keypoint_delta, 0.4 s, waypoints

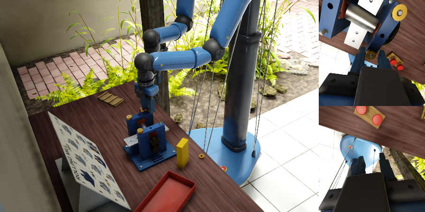R -78 813 1316, 0 100 0, -86 0 52, 35. L -101 802 1068, -1 100 0, -74 0 67, 32. Base. Camera 1778, -4 60 80, 100 7 0

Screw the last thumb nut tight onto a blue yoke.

R500500500 L501491499499499501499500501 B500500500
